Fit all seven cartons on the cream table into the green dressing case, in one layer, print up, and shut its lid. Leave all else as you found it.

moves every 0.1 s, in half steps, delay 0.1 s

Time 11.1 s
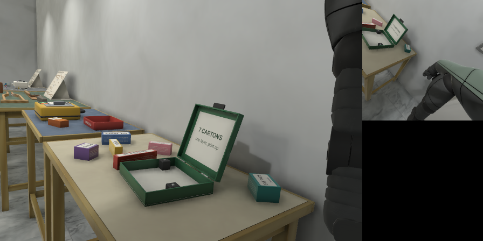C509 R530512287500600500564500577115t519487648i527625649m505626650r484626645e448506278

hold
Rm500498500
Ri497500500m500477498r500488501
Ri495500500m501448482r500451492
Ri493500499m502437455r502431465
Rm502456451r503443438
Rm502483467r504475447
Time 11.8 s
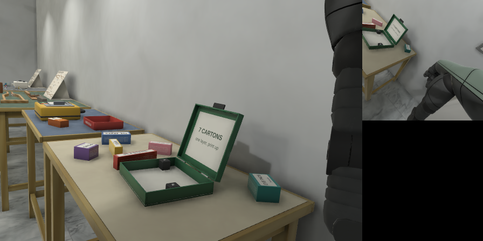C509 R530512287500600500564500577090t519487647i522623649m506570628r483573633e448506278

hold
Rm500499493r500500492
Ri500501500m500499494
R502498511500498500500t500503501i500497500
R504496529501496498500t500507501i500493500
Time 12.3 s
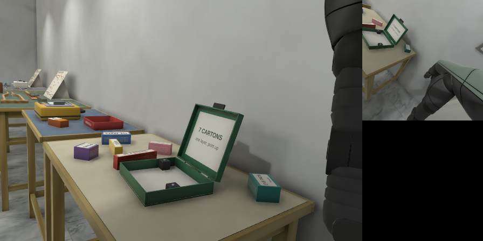C509 R530512287500600500564500577080t520487647i520621650m508552591r487548580e448506278

R504494557501492496500t500510501i500491500
R505492584502486494500t500510500i500491500
R503488604502482494500t500510500i500491500
R499486616503482492500t500510500i500495500
R493486622503482492500t500511500i500495500
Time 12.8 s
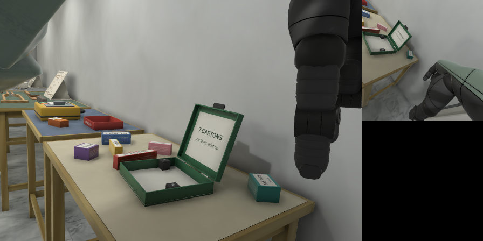C509 R532510305504600501556497583060t520501649i520607650m508552590r487548580e450506285

R487488623503480492500t500504500i500495500
R481486621504480491500t500504500
R475486619506480492500t500503500i500496500
R469488617505482493500t500512500i500488500m500500497r500501497
R465488617505482493500t500501500i500501500m500501500r500501500
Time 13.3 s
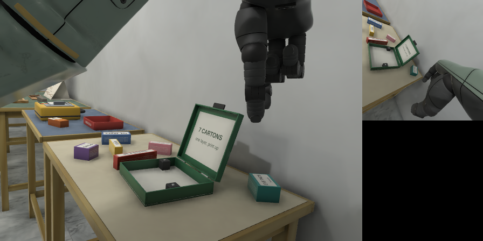C509 R528506339511599504539492592046t520511649i520600650m508552590r487548580e449507298

R459486615507480493500i500504500m500500501r500500501
R453486613507480493500
R448488610506482495500
R443488606506482495500
R438488603506482495500
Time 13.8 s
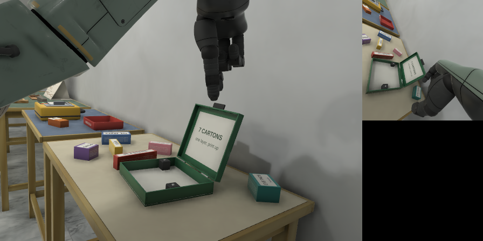C509 R517503371515598511522486597045t520512649i520600650m508552590r487548580e446507311

R433488602506482495500
R432488594506482495500
R435488582508484496500
R446492563507488497500
R463494542504490498500
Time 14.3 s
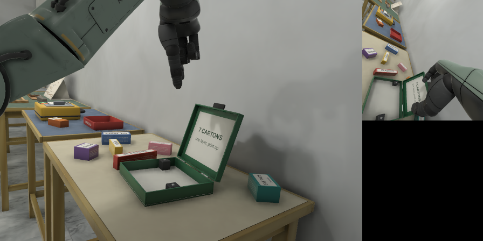C509 R499499398518597518505481598045t520512649i520600650m508552590r487548580e440507322

R480496522
hold
hold
R500500500
hold
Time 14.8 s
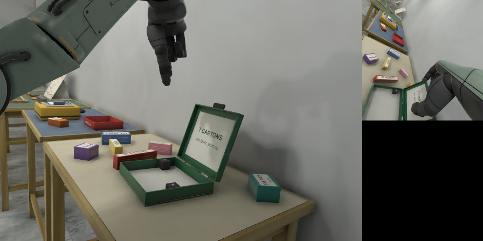C509 R494499404518596520501479598045t520512649i520600650m508552590r487548580e438507324

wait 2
B500500501
B500500507
B500500518
B500500530
R498500503 B500500540
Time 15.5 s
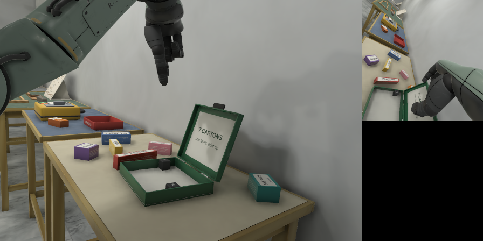C509 R491499406518596521498479598045t520512649i520600650m508552590r487548580e437507325

B500500548
B500500555
B500500559
R497500500 B500500561
B500500560
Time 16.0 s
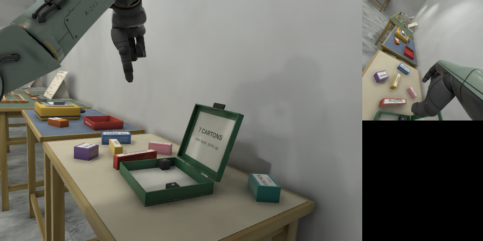C509 R464499425513596524480479596045t520512649i520600650m508552590r487548580e426507335

B500500557
B500500552
B500500544
B500500534
R503500500 B500500524
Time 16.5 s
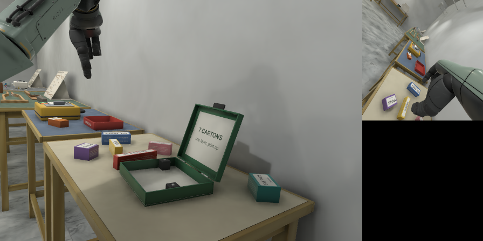C509 R431499439509596526461479590045t520512649i520600650m508552590r487548580e413507343

B500500513
R504500498 B505500503
B516500499
B530500499
B540500500
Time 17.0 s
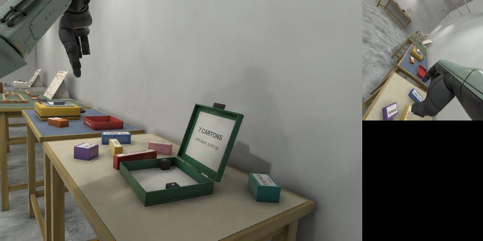C509 R425498442507596527457479588045t520512649i520600650m508552590r487548580e411507347

B545500500
B544500500
R500496497 B537500499
B524500499
B510500500
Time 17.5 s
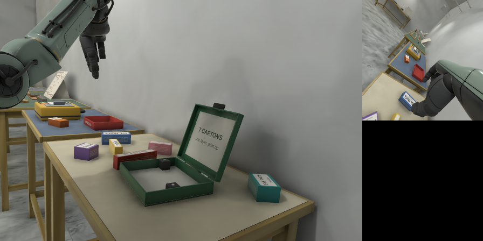C509 R430499466507596526457479588045t520512649i520600650m508552590r487548580e416507369

hold
hold
hold
hold
hold
